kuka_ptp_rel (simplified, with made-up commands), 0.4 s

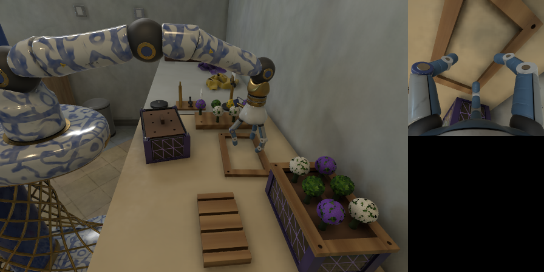R joints 3 71 20 41 -20 70 14, 701 39 851, 0 0 -100, 100 -6 0, 75, tips 0 -46 147, 39 23 147, -39 23 147. Torso joints 544. Base. Camera 469 -571 1269, 10 84 -54, 99 -9 4

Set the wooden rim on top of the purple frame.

PTP_REL {A1 -0.15, A2 0.59, A3 -0.47, A4 0.78, A5 -0.22, A6 -1.73, A7 0.84}
GRIP(86.7)
SET_thumb({thumb_x 0.0, thumb_y -8.1, thumb_z 0.0})
SET_index({index_x 7.4, index_y 4.3, index_z -0.4})
SET_middle({middle_x -7.2, middle_y 4.7, middle_z -0.5})
